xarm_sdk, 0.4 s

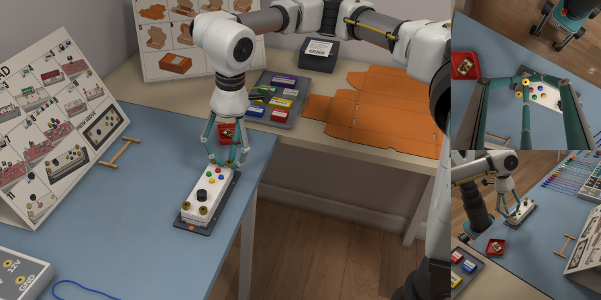R 483 -116 852, 0 0 -100, -1 100 0, 16, tips 0 -15 199, 13 7 199, -12 8 199. Base. Camera 197 564 1470, 31 -72 -62, -92 -40 1
arm.set_servo_cartesian([482.6, -116.4, 852.3, 179.8, 0.0, -179.4])
arm.set_gripper_position(80)
arm.move_thumb(0.0, -15.2, 198.6)
arm.move_index(12.6, 7.3, 199.0)
arm.move_middle(-11.9, 7.7, 199.0)
base.move(0.0, 0.0, 0.0)

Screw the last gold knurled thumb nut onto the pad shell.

arm.set_servo_cartesian([482.7, -117.1, 854.7, 179.7, 0.0, -114.1])
arm.set_gripper_position(103)
arm.move_thumb(0.0, -17.5, 198.6)
arm.move_index(15.7, 8.7, 199.0)
arm.move_middle(-15.0, 9.3, 198.9)
base.move(-0.1, 0.1, 0.0)
